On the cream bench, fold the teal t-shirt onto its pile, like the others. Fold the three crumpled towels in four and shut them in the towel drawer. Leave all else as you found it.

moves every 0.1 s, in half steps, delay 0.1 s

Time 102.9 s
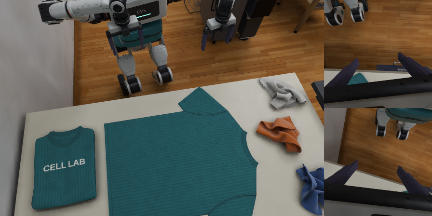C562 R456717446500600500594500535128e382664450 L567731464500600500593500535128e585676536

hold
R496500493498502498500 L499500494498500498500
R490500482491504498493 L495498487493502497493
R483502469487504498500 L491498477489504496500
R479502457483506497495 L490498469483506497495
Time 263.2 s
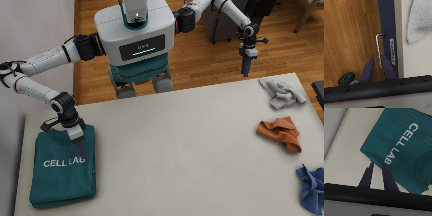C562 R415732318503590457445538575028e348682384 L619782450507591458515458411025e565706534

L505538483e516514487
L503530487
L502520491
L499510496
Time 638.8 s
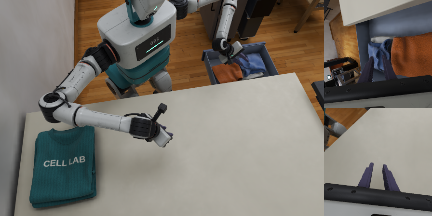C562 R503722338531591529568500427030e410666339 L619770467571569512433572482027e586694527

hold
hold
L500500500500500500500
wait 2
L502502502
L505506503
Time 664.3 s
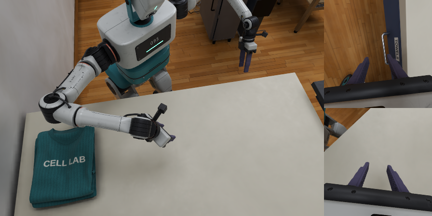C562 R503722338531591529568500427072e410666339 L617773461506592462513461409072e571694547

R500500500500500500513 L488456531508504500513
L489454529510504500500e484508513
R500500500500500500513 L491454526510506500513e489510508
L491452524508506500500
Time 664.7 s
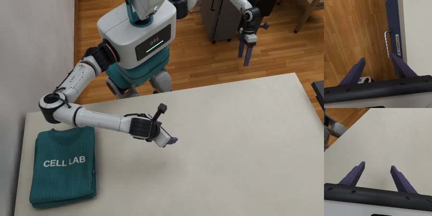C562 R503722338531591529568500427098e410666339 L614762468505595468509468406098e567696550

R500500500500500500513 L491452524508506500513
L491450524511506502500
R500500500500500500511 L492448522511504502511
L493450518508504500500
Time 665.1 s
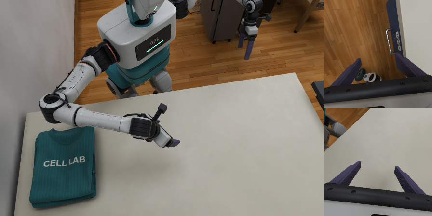C562 R503722338531591529568500427122e410666339 L612752473504596474506474404122e566696551

R500500500500500500506 L495452513508504500506
L496460509506504501500
L497472507504504501500
L499486504
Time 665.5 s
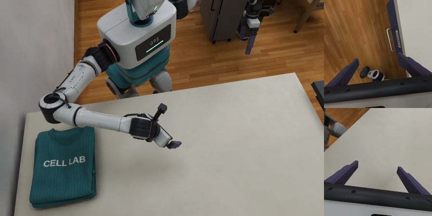C562 R503722338531591529568500427128e410666339 L611742475503598479503478402128e568695550

L500496502502500500500
hold
hold
hold
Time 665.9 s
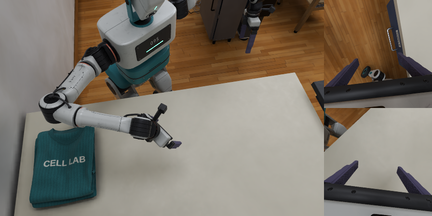C562 R503722338531591529568500427128e410666339 L611742475504598479503479402128e568695550

hold
hold
hold
hold
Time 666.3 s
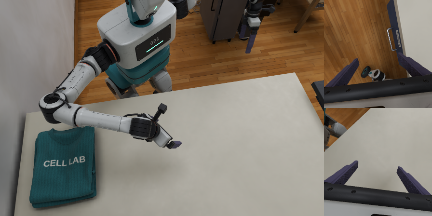C562 R503722338531591529568500427128e410666339 L611742475504598479503479402128e568695550

hold
hold
hold
hold
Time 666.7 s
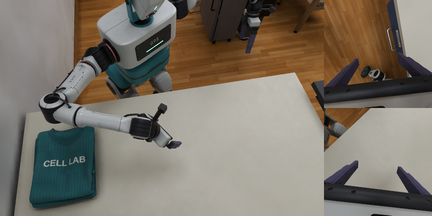C562 R503722338531591529568500427128e410666339 L611742475504598479503479402128e568695550

done
